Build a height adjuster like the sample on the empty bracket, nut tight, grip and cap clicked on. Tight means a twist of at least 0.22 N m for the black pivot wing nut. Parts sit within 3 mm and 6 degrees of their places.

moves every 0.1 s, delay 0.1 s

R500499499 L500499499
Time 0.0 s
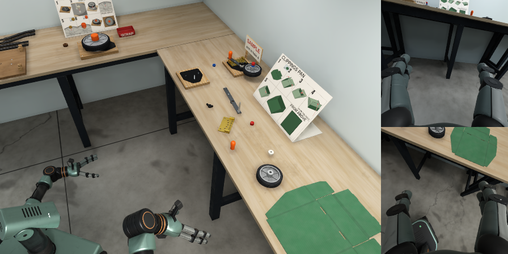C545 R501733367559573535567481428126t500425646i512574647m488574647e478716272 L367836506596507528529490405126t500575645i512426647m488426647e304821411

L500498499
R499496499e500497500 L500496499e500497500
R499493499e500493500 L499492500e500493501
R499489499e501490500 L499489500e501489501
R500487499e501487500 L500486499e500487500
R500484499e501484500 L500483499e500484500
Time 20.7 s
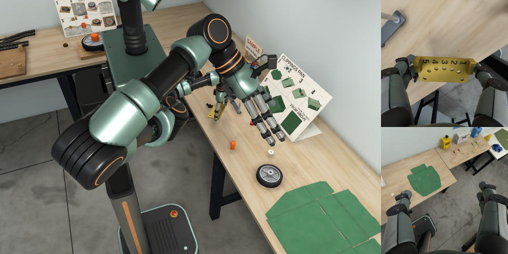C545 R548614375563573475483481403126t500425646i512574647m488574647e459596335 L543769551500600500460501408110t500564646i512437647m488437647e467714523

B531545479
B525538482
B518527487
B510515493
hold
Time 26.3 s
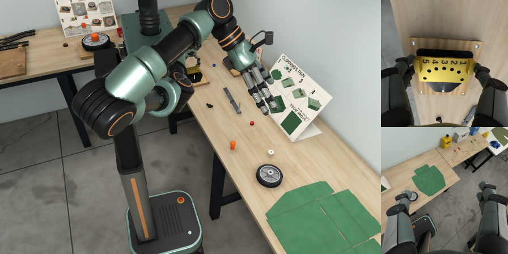C545 R550614394561573470476481405126t500425646i512574647m488574647e459597361 L501776661500600500593500536110t500564646i512437647m488437647e457687602

L500503499499500500500
L499503500
L499503500
L499503499
L499504499
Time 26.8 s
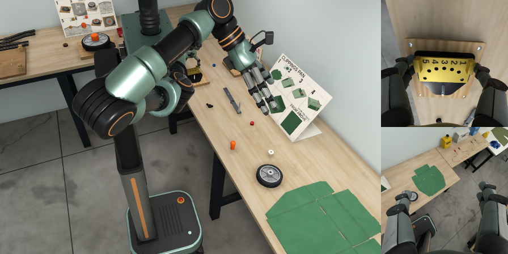C545 R550614394561573470476481405126t500425646i512574647m488574647e459597361 L501779661500600499593500536110t500564646i512437647m488437647e461688601

L500504499
L500503499
L499502499
hold
L499499499
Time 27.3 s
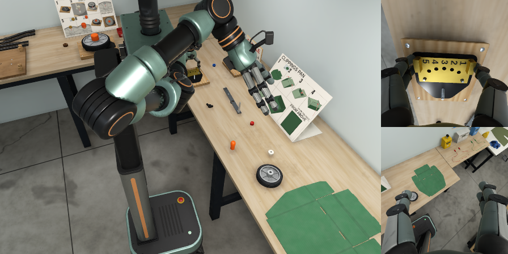C545 R550614394561573470476481405126t500425646i512574647m488574647e459597361 L501781661500600499593500536110t500564646i512437647m488437647e463688601

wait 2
Lt500484502i500513502m500513502
Lt500499500i500501500m500501500
Lt500501500i500499500m500499500
L500498500t500502500i500497500m500497500
Lt500503500i500497500m500497500
L499498499t500507500i500493500m500493500
L499497499t500508500i500493500m500493500
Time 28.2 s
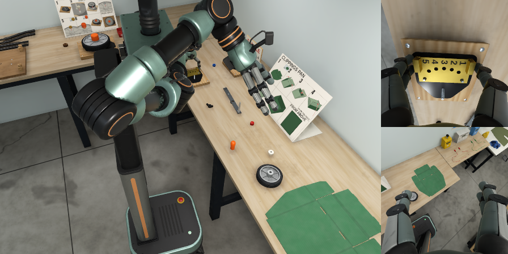C545 R550614394561573470476481405126t500425646i512574647m488574647e459597361 L501781661500600499593500536117t500567646i512433647m488433647e463688601

L499495499
L499486500
L500478498500502500500
L506476492500509499500
L511478485500517499500t500495500i500504500m500504500
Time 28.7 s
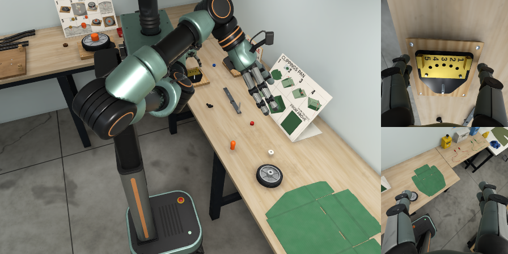C545 R550614394561573470476481405126t500425646i512574647m488574647e459597361 L502774660500600499594500533126t500575645i512426647m488426647e455686602

L519484477500528499500t500488500i500512500m500512500
L527489470499538500500t500488500i500512500m500511500
L531494465500543500500t500490499i500511499m500511499
L532498464500544499500t500493500i500511500m500511500
L532499464500546499500t500494500i500511500m500511500
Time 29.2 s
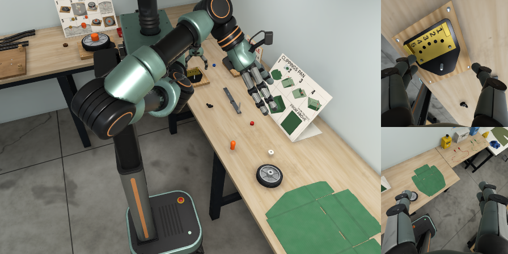C545 R550614394561573470476481405126t500425646i512574647m488574647e459597361 L515768646500600500596499471103t500561646i512441647m488441647e453690599

L532498465500546499500t500495500i500512500m500512500
L532499464501546499500t500494500i500511498m500511498
L531499464501545499500t500493500i500512493m500512493
L531499464500545499500t500492500i500513487m500512487
L532499464501546499500t500491498i500512487m500512487
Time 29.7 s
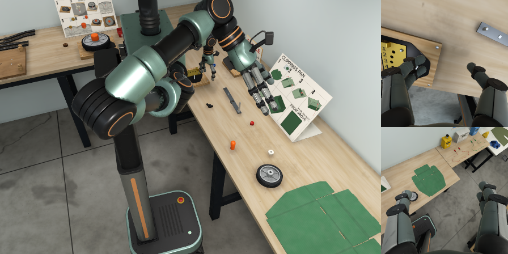C545 R550614394561573470476481405126t500425646i512574647m488574647e459597361 L532768626502600500539499408074t500552646i512460642m488460642e462699590

L531499465501545500500t500491494i500504493m500504493
L531499464501546500500t500491491i500503496m500503496
L531499464501545499500t500490488i500502498m500503498
L531499465501545499500t500489492i500500499m500500499
L531501465501546500500t500492499i500505498m500506498
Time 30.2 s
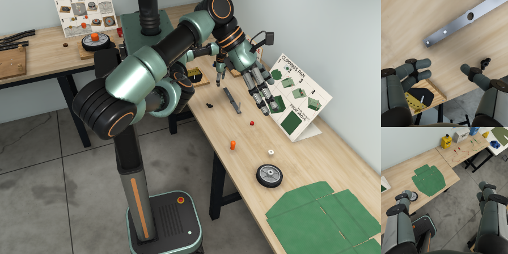C545 R550614394561573470476481405126t500425646i512574647m488574647e459597361 L550768607502600500456501410049t500535635i512470631m488470631e476707575

L531504465501545500500t500501500i500501500m500501500
L528510468501541500500t500501496m500501500
L524515472501536499500t500500495
L516519480501525499500t500500499i500501500m500501500
L508521489501515499500t500495499i500506498m500505498
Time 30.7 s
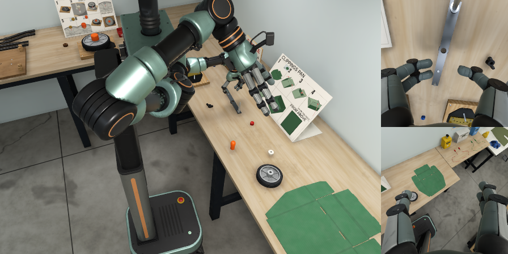C545 R551614394561573470476481405126t500425646i512574647m488574647e459597361 L565773589502600500406502465043t500532630i512471631m488472631e490708562

L503516496t500498500i500499500m500499500
L500510499500502500500t500499499i500498500
L499504500m500497501
hold
hold
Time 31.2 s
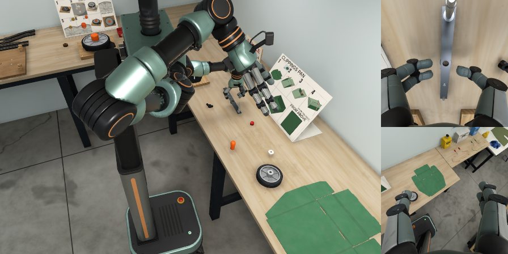C545 R550614394561573470476481405126t500425646i512574647m488574647e459597361 L567780588502600500403502474042t500530629i512471630m488471631e492707561

L499499500
hold
L498500501
L498500502
hold
hold
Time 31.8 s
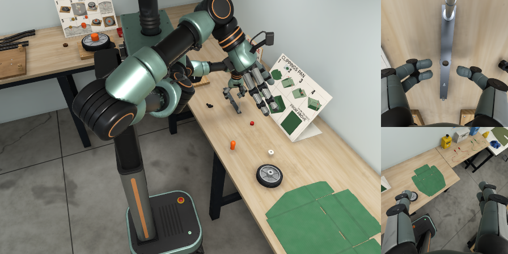C545 R550614394561573470476481405126t500425646i512574647m488574647e459597361 L567780588502600500404502474042t500530629i512471630m488471631e492707561

hold
L498511499
L496522498500499499500
L497524498
L498520499t500494500i500504500m500504500
L499514500i500505500m500505500
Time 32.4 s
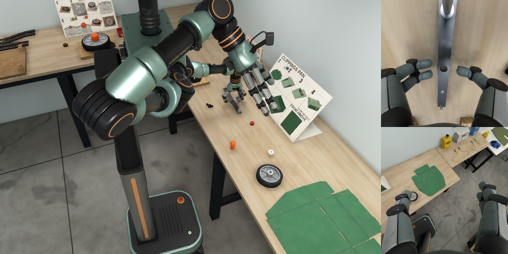C545 R550614394561573470476481405126t500425646i512574647m488574647e459597361 L566789587503600500404503473042t500530629i512471630m488471631e494707560

L499508500t500495500i500505500m500505500
Li500505500m500505500
Li500505500m500505500
Lt500499501i500505500m500505500
L499502500t500498501i500505500m500499500
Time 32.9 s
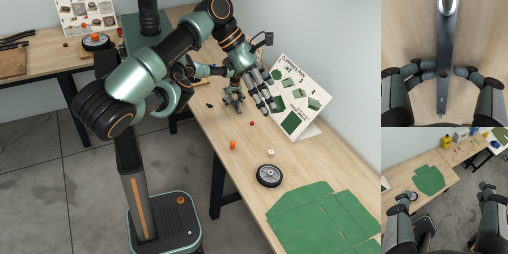C545 R550614393561573470476481405126t500425646i512574647m488574647e459597361 L566792587503600500404503473029t500524629i512479630m488478631e495706560

Lt500497501i500505500
Lt500497501i500505500m500498500
Lt500496501i500499500
Lt500499501
Lt500496498i500505498m500505498
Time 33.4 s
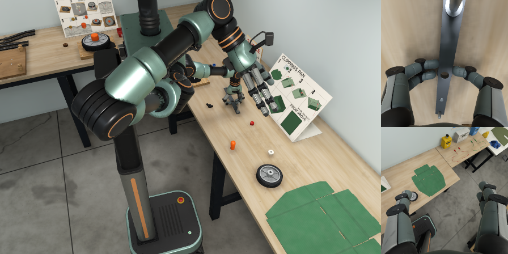C545 R550614393561573470476481405126t500425646i512574647m488574647e459597361 L566792587503600500404503473024t500521629i512482631m488477631e495706560

Lt500491495i500510495m500510496
Lt500487493i500514494m500512495
L500500500i500512495
L499497500t500487494i500512495m500511496
L499492500
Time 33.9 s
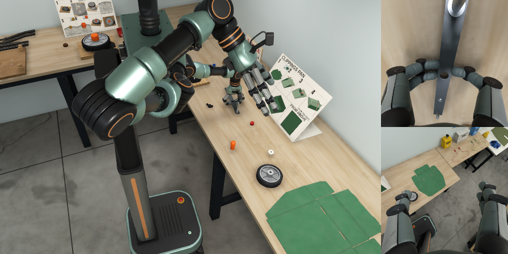C545 R550614394561573470476481405126t500425646i512574647m488574647e459597361 L566792587503600500404503473020t500519628i512485630m488480630e494706560

L499483501t500486493i500513494m500512495
L499477501
L498484500
L499493499
L499497499
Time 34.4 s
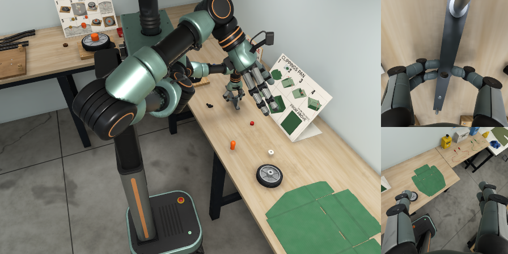C545 R550614394561573470476481405126t500425646i512574647m488574647e459597361 L566785587503600500404503473020t500519629i512485631m488481630e491708560

hold
hold
L494490505501499500500
L487481512501498500500
L475480523501495500500
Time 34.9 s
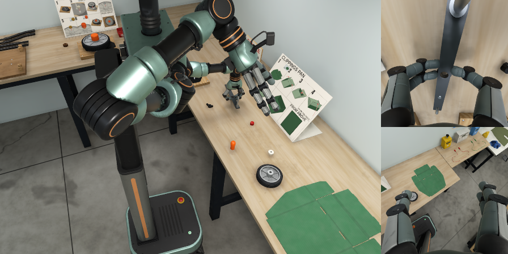C545 R551614394561573470476481405126t500425646i512574647m488574647e459597361 L564781590503600501404503472020t500519629i512485631m488481630e488709562

L465485532501492501500
L460489538501491501500
L460492539501491500500
L460494538501491500500
L458493539501490501500
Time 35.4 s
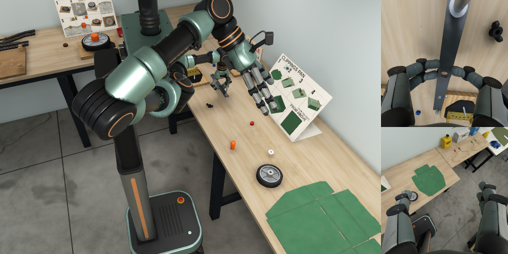C545 R550614394561573470476481405126t500425646i512574647m488574647e459597361 L543776610502600504410503456020t500519629i512485631m488481630e469707577

L459493538501490501500
L459493538502491500500
L458493539502491500500
L458493538502491500500
L461494536502491500500
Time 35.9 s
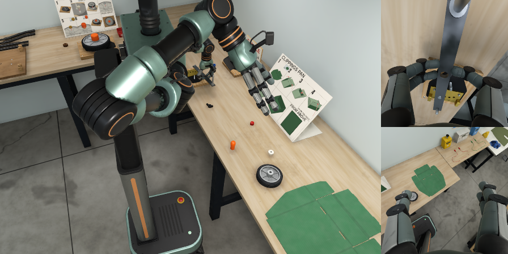C545 R550614394561573470476481405126t500425646i512574647m488574647e459597361 L521773631500600507419504441020t500519629i512485631m488481630e451697593

L466497531501492500500
L476502521501495500500
L488507510501497500500
L496505503
hold
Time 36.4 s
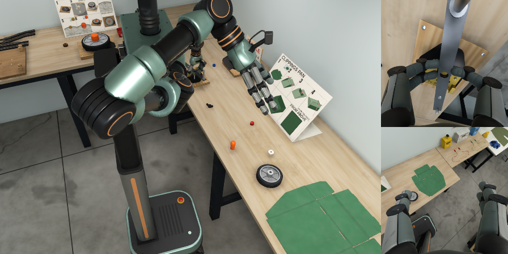C545 R550614394561573470476481405126t500425646i512574647m488574647e459597361 L511775641500600508425505434020t500519629i512485631m488481630e446691597

hold
hold
hold
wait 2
L500498498
hold
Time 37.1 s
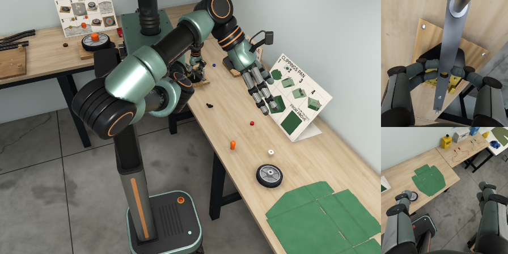C545 R550614394561573470476481405126t500425646i512574647m488574647e459597361 L511775641500600508425505434020t500519629i512485631m488481630e447691597

hold
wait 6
L499499499
L499501498
L499503497499500500500
L499503497
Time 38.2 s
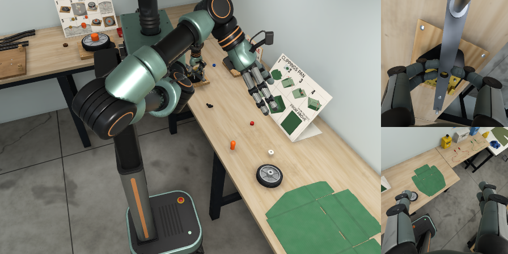C545 R550614394561573470476481405126t500425646i512574647m488574647e459597361 L511776641500600507425505434020t500519629i512485631m488481630e447692596

L499503498
L499503499
L500503499
L500503499
L499504499
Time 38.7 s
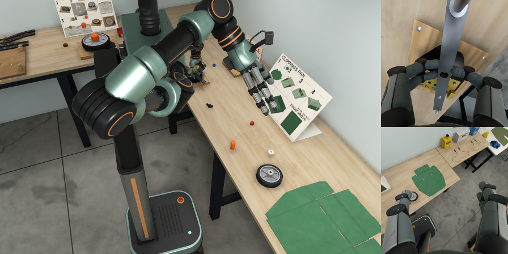C545 R550614394561573470476481405126t500425646i512574647m488574647e459597361 L510779640500600507425504434020t500519629i512485631m488481630e448693595

L499504499
L499503499
L499503499
L500504499
L500504499
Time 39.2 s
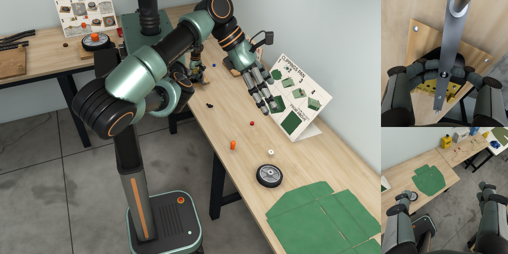C545 R550614394561573470476481405126t500425646i512574647m488574647e459597361 L510782640500600507425504434020t500519629i512485631m488481630e449695594

L500503499
L499503500
L499504500
L499504499
L500502498
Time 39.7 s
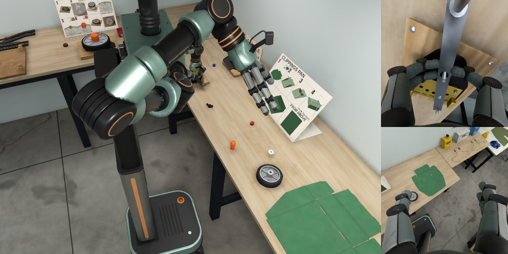C545 R550614394561573470476481405126t500425646i512574647m488574647e459597361 L510785640500600507425504434020t500519629i512485631m488481630e451696593

L500500499
L499498499
L499498500
hold
hold
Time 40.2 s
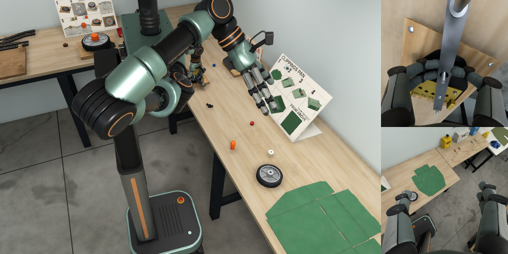C545 R550614394561573470476481405126t500425646i512574647m488574647e459597361 L510785640500600507425505434020t500519629i512485631m488481630e451697593

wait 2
Lt500492496i500507497m500507497
Lt500499500i500501500m500501500
L500497499t500501500i500499500m500499500
Lt500503500i500498500m500497500
Lt500504500i500497499m500495500
Lt500507500i500491499m500492500
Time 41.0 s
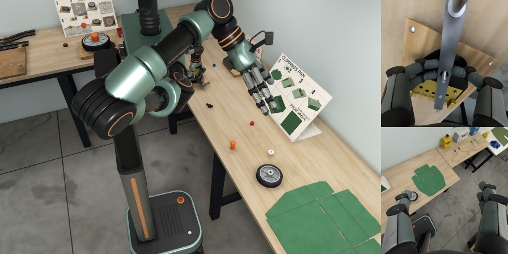C545 R550614394561573470476481405126t500425646i512574647m488574647e459597361 L510785640500600507425505434023t500521630i512483632m488480631e451696593

L499498499t500508500i500488499m500492500
L499496499t500501500i500495500m500499500
L499487500t500504501i500494500m500497500
L499475500t500503500
L501462498
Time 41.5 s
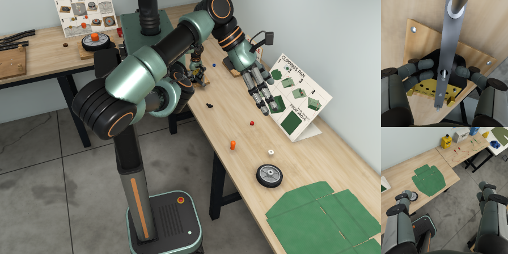C545 R550614394561573470476481405126t500425646i512574647m488574647e459597361 L510781640500600507425505434040t500529630i512472631m488472631e448693595

L502456494
L506460488
L512470481
L518482472
L523492465
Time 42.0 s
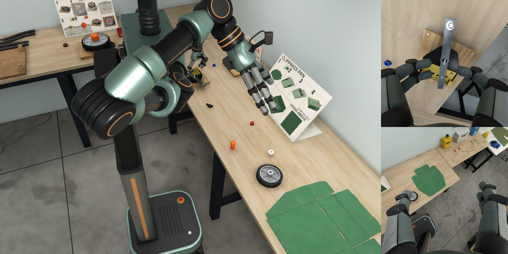C545 R550614394561573470476481405126t500425646i512574647m488574647e459597361 L514762634500600508425505434044t500531629i512470631m488470631e443686601

L527497460
L529499457
L527502459
L525505462
L518514471
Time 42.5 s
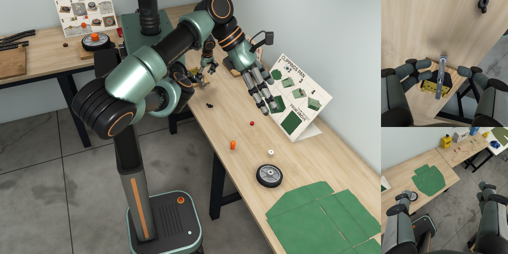C545 R550614394561573470476481405126t500425646i512574647m488574647e459597361 L529762612500600507425505434044t500531629i512470631m488470631e453702586

L512523479
L506525488
L502520496
L500511500
hold
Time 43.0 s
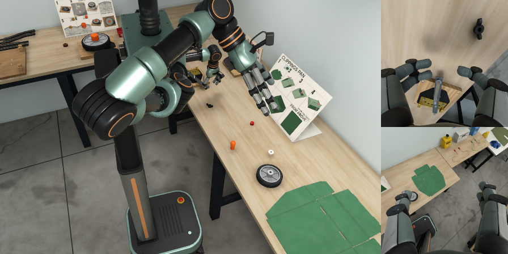C545 R550614394561573470476481405126t500425646i512574647m488574647e459597361 L534773604499600507425504434044t500531629i512470631m488470631e459709576

hold
hold
B500500499
B500496491
B500489476
L500499498 B500482460
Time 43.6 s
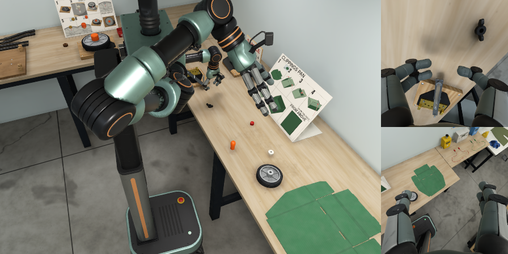C545 R549614393561573469475481405126t500425646i512574647m488574647e458597360 L535773603500600507424505435044t500531629i512470631m488470631e460709576

B499476446
B498472437
B498471434
B499472435
B499475441
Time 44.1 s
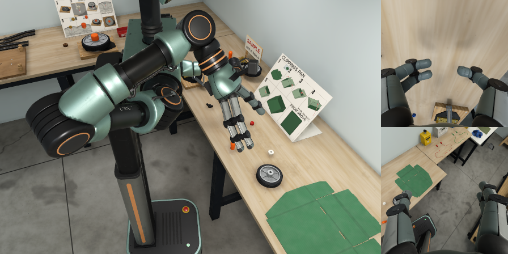C545 R533614362553573458457481412126t500425646i512574647m488574647e436597349 L562773571501600507412505452044t500531629i512470631m488470631e482709560

B499478448
B499485464
B500492480
hold
hold
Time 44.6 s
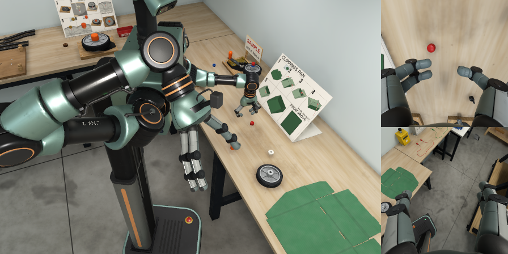C545 R514614340546573450443481420126t500425646i512574647m488574647e417597345 L577773542502600507406505467044t500531629i512470631m488470631e497709545

hold
hold
hold
hold
hold
